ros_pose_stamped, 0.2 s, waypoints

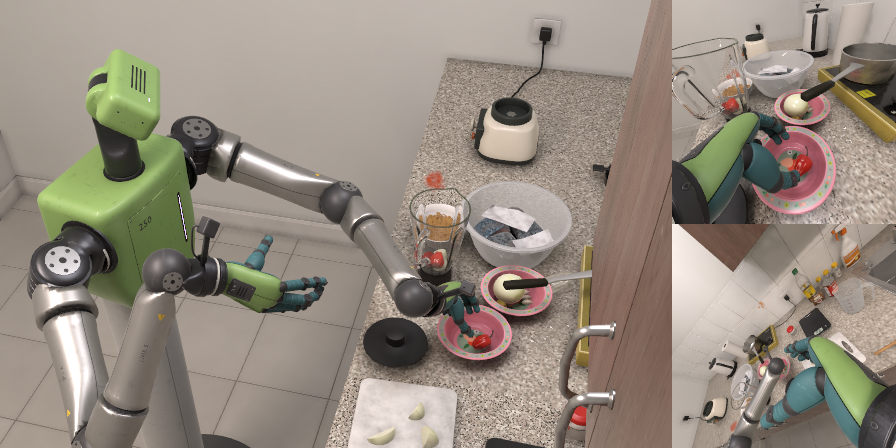R 485 -118 439, 11 95 -29, 92 -21 -32, 96, tips 15 -12 123, 21 106 124, 4 106 125, -13 107 122, -28 104 102. L 715 211 79, 49 15 -86, 23 -97 -4, 50, tips 15 -14 125, 24 -79 125, 6 -80 125, -10 -40 66, -21 -39 60. Camera 998 -985 1388, -34 68 -65, 90 43 -2
right_pose: {position: {x: 0.4849, y: -0.1179, z: 0.4392}, orientation: {x: -0.682, y: -0.423, z: -0.372, w: 0.467}}
right_gripper: {position: 0.0960}
right_thumb: {thumb_x: 0.0149, thumb_y: -0.0120, thumb_z: 0.1231}
right_index: {index_x: 0.0211, index_y: 0.1056, index_z: 0.1242}
right_middle: {middle_x: 0.0039, middle_y: 0.1063, middle_z: 0.1253}
right_ring: {ring_x: -0.0126, ring_y: 0.1067, ring_z: 0.1216}
right_little: {little_x: -0.0282, little_y: 0.1043, little_z: 0.1022}
left_pose: {position: {x: 0.7151, y: 0.2112, z: 0.0786}, orientation: {x: -0.958, y: -0.108, z: -0.261, w: 0.051}}
left_gripper: {position: 0.0501}
left_thumb: {thumb_x: 0.0149, thumb_y: -0.0141, thumb_z: 0.1245}
left_index: {index_x: 0.0235, index_y: -0.0788, index_z: 0.1252}
left_middle: {middle_x: 0.0059, middle_y: -0.0796, middle_z: 0.1253}
left_ring: {ring_x: -0.0099, ring_y: -0.0403, ring_z: 0.0661}
left_little: {little_x: -0.0214, little_y: -0.0390, little_z: 0.0596}

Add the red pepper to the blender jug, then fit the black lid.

right_pose: {position: {x: 0.4848, y: -0.1177, z: 0.4392}, orientation: {x: -0.682, y: -0.423, z: -0.372, w: 0.467}}
left_pose: {position: {x: 0.7159, y: 0.2121, z: 0.0767}, orientation: {x: -0.958, y: -0.109, z: -0.262, w: 0.050}}
left_gripper: {position: 0.0503}
left_thumb: {thumb_x: 0.0146, thumb_y: -0.0140, thumb_z: 0.1247}
left_index: {index_x: 0.0238, index_y: -0.0790, index_z: 0.1252}
left_middle: {middle_x: 0.0058, middle_y: -0.0797, middle_z: 0.1253}
left_ring: {ring_x: -0.0099, ring_y: -0.0403, ring_z: 0.0658}
left_little: {little_x: -0.0212, little_y: -0.0390, little_z: 0.0596}
